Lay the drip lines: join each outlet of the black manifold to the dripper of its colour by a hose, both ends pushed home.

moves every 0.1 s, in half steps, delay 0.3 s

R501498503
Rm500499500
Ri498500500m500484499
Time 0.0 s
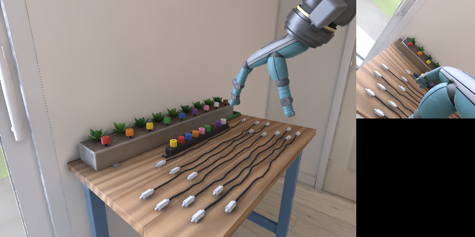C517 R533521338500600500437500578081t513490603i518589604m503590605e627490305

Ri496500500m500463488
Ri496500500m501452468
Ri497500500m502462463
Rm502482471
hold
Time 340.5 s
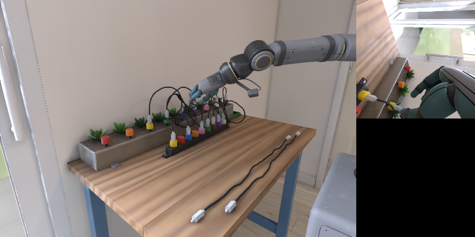C517 R509537407465571561411495455013t513521605i513557605m505537563e626499387

B498554500
B498546500
B498537500
B499527500
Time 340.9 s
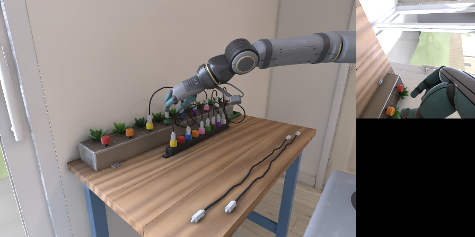C517 R493537388466571561411495455013t513522605i513557605m505537563e609499368

B500517500
hold
hold
hold
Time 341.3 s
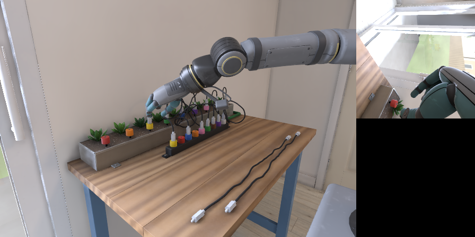C517 R485537379466571561411495455013t513522605i513557605m505537563e602499359

hold
hold
R503502497494504498500
R508502494489510494500
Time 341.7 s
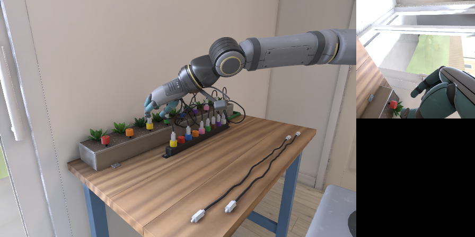C517 R485537379465571561411495455013t513521605i513557605m505537563e601499359

R506504496482516492500
R500504500476522490500
R496504507470526488500
R492504510465530486500
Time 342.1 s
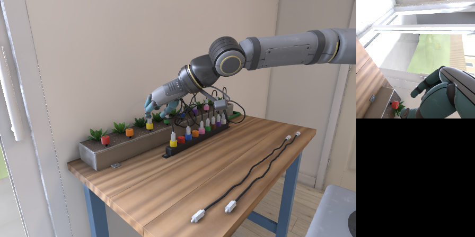C517 R486538378469574559409495459013t513521605i513557605m505537563e601498359

R492504510462532487500
R493506508460534488500
R498506506459534490500
R504506501460534493500e478502507
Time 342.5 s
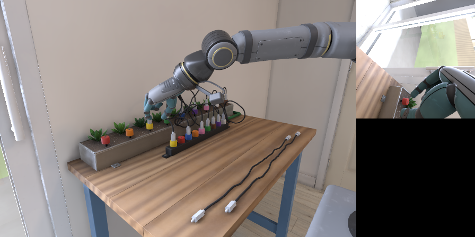C517 R485539379481584551404496471013t513521605i513557605m505537563e598496359

R513506494460532495500
R522508486460532495500
R528512480459532496500
R531516477458534498500
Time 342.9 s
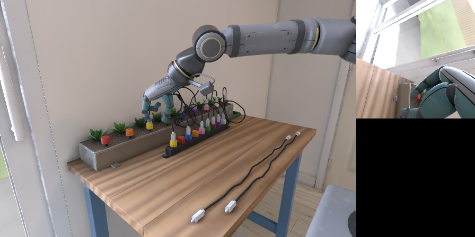C517 R486540379494594534401497490013t513522605i513557605m505537563e593495361

R531520477458534500500
R531524477457534502500
R533528478458532505500
R533532478458532507500
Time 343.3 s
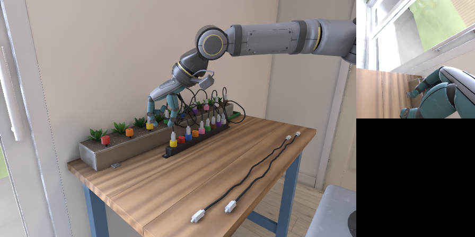C517 R490542375500599510401498510013t513522605i513557605m505537563e595495360

R536536476459532509500
R537540472459532509500e553530488
R540542469460532512500
R543546468459532514500
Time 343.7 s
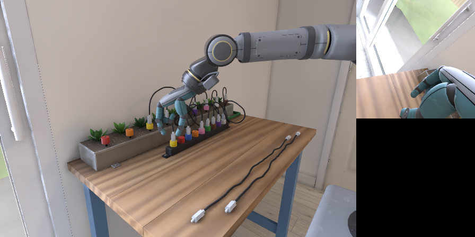C517 R495547371497599488404500528013t513522605i513557605m505537563e600498359

R546550465461532516500
R548552464460532518500
R552556461462532519500
R553558457463532521500e574544449
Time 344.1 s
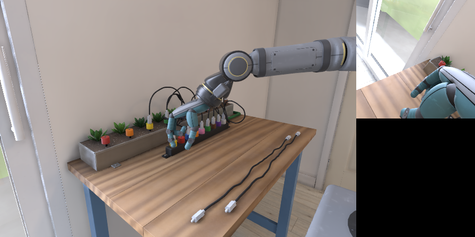C517 R501553366488595471409501542013t513522605i513557605m505537563e607502357

R554564455465532522500e574548443
R550568458466532524500
R540570465469528523500
R529572476474524521500
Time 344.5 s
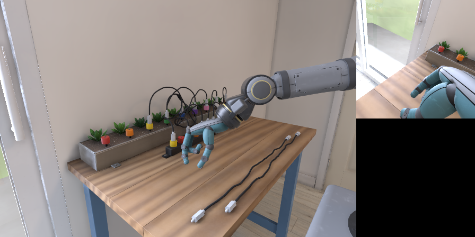C517 R509563359470584455419502558013t513522605i513557605m505537563e621509349

R518570483483516513500
R512564489
R506546494
hold
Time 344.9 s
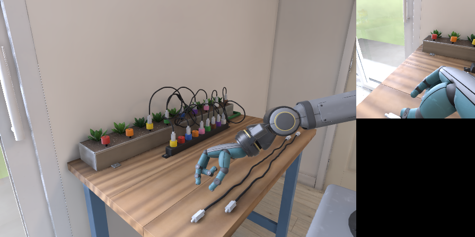C517 R514573354454572448427503569013t513522605i513557605m505537563e628517342

hold
hold
R500500500500500500500
hold
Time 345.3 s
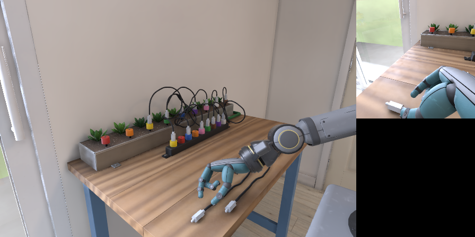C517 R515579353453571448428503570013t513522605i513557605m505537563e628518343

hold
R489508494e490502511
R481516487
R474528478
R472534476
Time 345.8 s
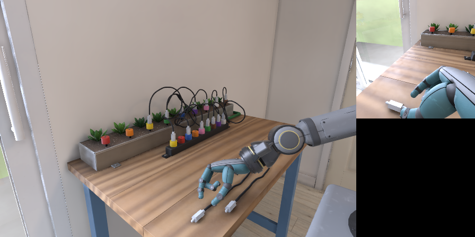C517 R515579353452571448428503570013t513522605i513557605m505537563e628518343

R479534480
R487532489
R495522496
R498514499500498500500
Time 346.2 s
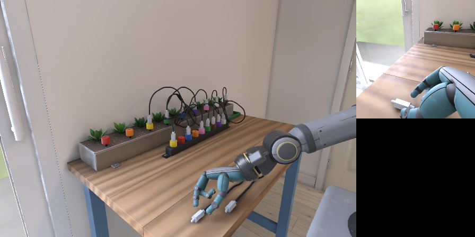C517 R511584349453571448428503570013t513522605i513557605m505537563e625521346

hold
Rt500503500i500498500
R498506499499500497500t500505500i500496500
hold
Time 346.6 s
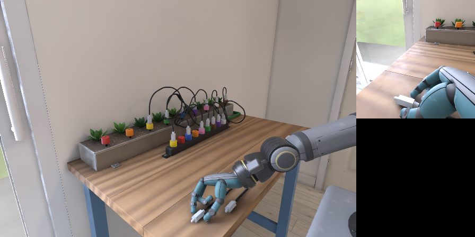C517 R511586349452571448428503570013t513522605i513557605m505537563e625524347

Rt499505500i499496500
Rt499505500i499495500
Rt499505500
Rt500505500i500494500
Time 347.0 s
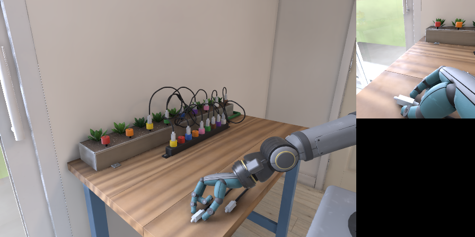C517 R510586349452571448428503570008t513526605i514555605m505537563e625524347

R501508498t500506498i500492498
Rt502518492i503480492m500500498
Rt503528485i505470484m500500497
Rt504530483i506468482
Ri505470483m500500497
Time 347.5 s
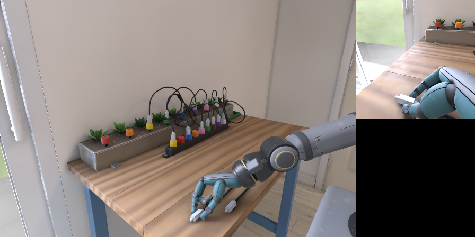C517 R510585349452571448428503570004t513529605i513554606m505537563e625524347

Ri505470484m500500497
hold
Rm500500497
hold
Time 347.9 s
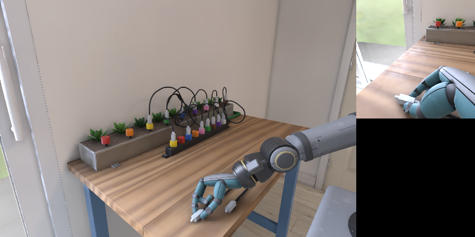C517 R510586349452571448428503570001t513531604i514551605m506537558e625524347

hold
R494488506t503527487i505472486m500500498
R487468513t503526488i504474487m500500498
R481436519t503525489i504475488m500500498
R477410524503498497500t503519492i503481492m500501498
R467392533509492492500t503511496i501489496
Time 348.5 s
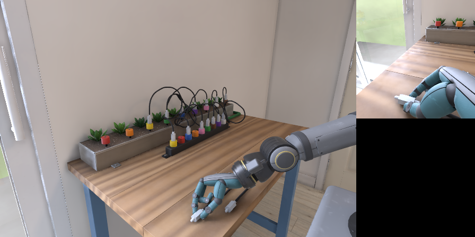C517 R510585349453571448428503569001t512530604i513551605m506537555e624523348

R454380541515486486500t504512496e459430528
R441376549524480481500t504515495i502487495e442444539
R435374554529478478500t504518493i503485494
R436378552531476477500t503520492i503483493
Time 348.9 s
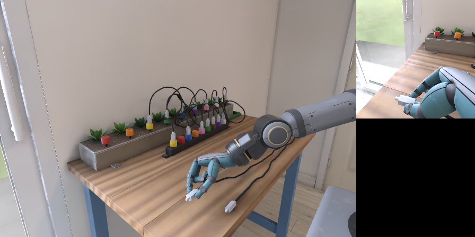C517 R507572353455573449427504568003t512529604i513551605m506538553e622515349

R440384551533474478500t504522491i504481492
R445396551535472478500t504524489i503479490
R448410554537472479500i504479491
R448428558539472479500e418466525
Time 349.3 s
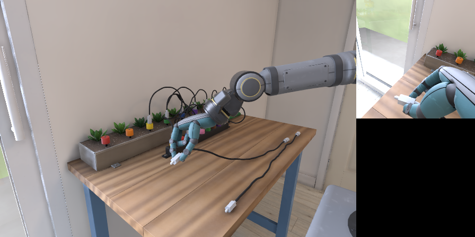C517 R498554361471585456420503560003t512529604i513550605m506538553e612506355

R450446561541472480500t505523490e418476523
R453464562540472482500e424480518
R460478560542474483500e432484513
R469488555541474485500e445484506
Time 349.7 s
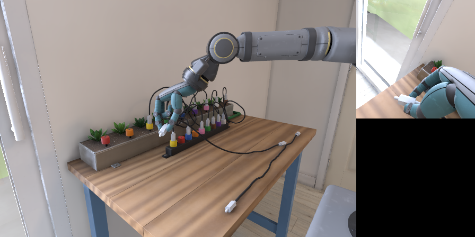C517 R489540371488595473411502546002t512530604i513551605m506538553e596498361

R476492547543474485500
R481494542544472488500
R483496538544472490500
R482496540543472492500t504520492i503482493
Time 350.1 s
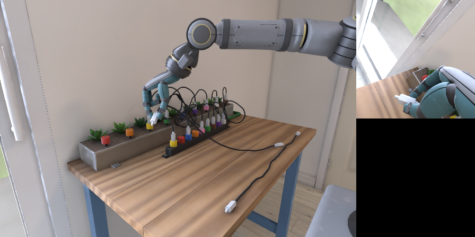C517 R484537381499600493406502533002t512530604i513551605m506538553e587496362

R479496543543472492500t504513495i502489496
R474496552544472494500t503511496i501491497
R467496560544472494500e466506505
R459496570546472497500t501512496i502489496e461514508
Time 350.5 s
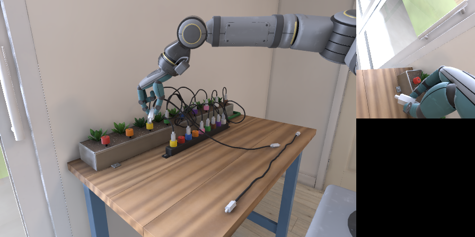C517 R481537388504599516402501519002t513530604i513551605m506538553e582494362

R451496576545472498500t501514495i502486495e456520510
R446498583544472500500t501516494i503484494e452524511
R442498590544472500500t501519492i503482493e448528510
R437504599546472503500t502521491i504480492e441538512
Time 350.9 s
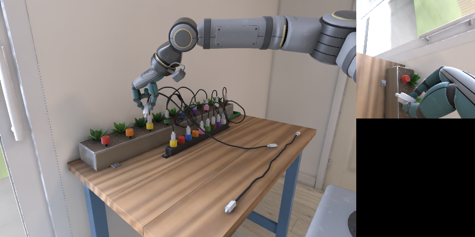C517 R475536398502592540400501504003t514529604i513551605m506538553e577495363

R433512604545474505500t502523490i504478491e435548510
R437538599539476505500e435560510
R443562586532482505500e440570507
R458584562522488503500e451566507
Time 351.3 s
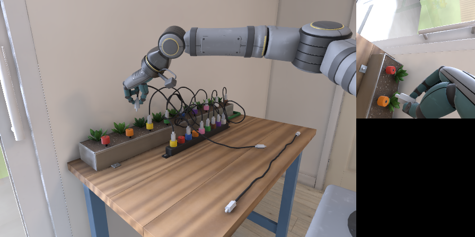C517 R465536413493580559401500489002t514530604i513551605m506538553e568500365

R472592539
R485584518
R493566508t502520492i503481492
R497542503t501513496i502488496
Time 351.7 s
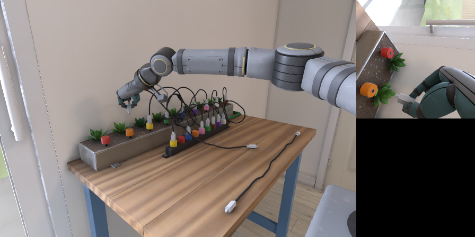C517 R458546425487571569402501481002t514530604i514551605m506538553e560510366

Rt500511497i501491497
R500508500
hold
hold
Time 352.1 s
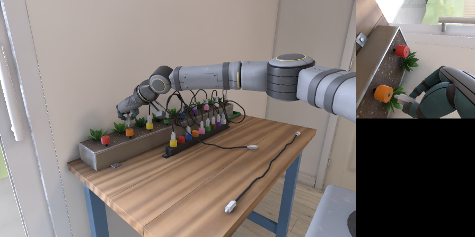C517 R456555426486570570402501480003t513529604i514551605m506538553e558514366

hold
hold
hold
hold
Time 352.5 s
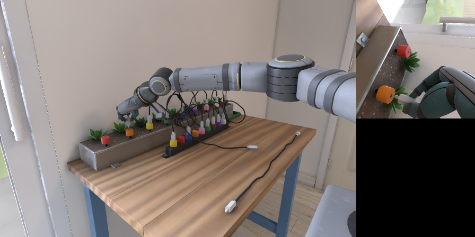C517 R456555426486570570402500480003t513529605i513551605m506538553e558514366

R503498499
hold
hold
hold
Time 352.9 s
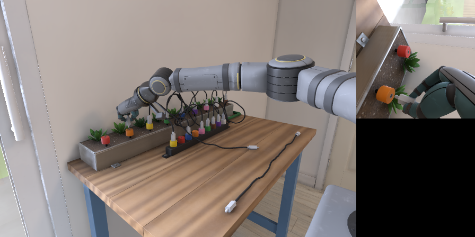C517 R456555426486570570402500480003t513529605i513551605m506538553e558514366

hold
R500504500503500499500
R500508500504500499500
R500510500
R500510500504500499500
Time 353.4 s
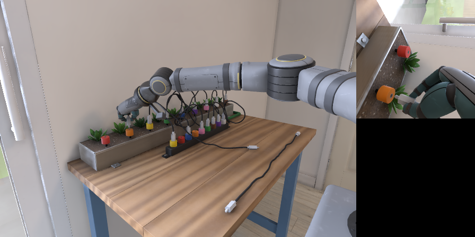C517 R457555426486570570402500481003t513529605i513551605m506538553e559514366

R502508501
R500508500
R502508501
R502508501
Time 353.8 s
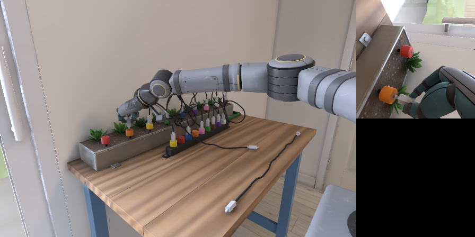C517 R457557426487569571402501480003t513529605i513551605m506538553e559514366

hold
Rt503512495i502489496
R501504503t504515494i502487495
Rt504517493i503484494
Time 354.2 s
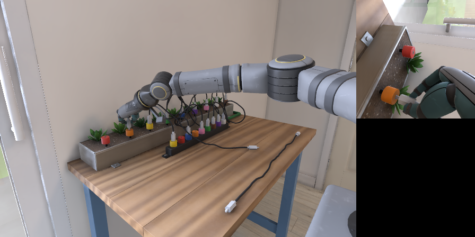C517 R457558426487568572402501480003t512530605i513551605m506538553e559514366

Rt504519492i503482493
Rt504521491i504480492
Rt504523490i503478490
Rt505526487i505474487
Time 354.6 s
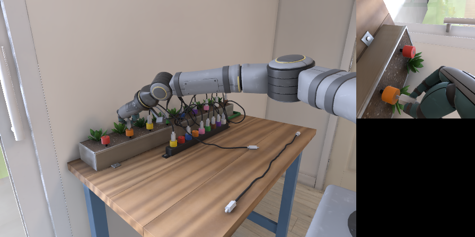C517 R457558426486568572402501480002t512530604i513551605m506538553e559514366

R502506501t506531483i506470483
R503510503i505468482
R505512504t506531482
R507514504
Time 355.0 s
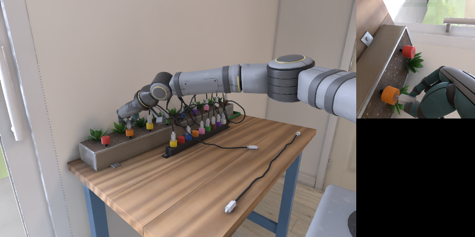C517 R457558426486568572402501480001t512531604i514551605m506538553e559514366

R507516504
R507518504
R506520506
R508522507
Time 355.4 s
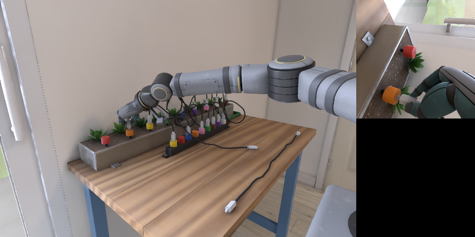C517 R457558426486568572402501480000t511532603i513552605m506538553e559514366

hold
hold
Rt508529484
hold
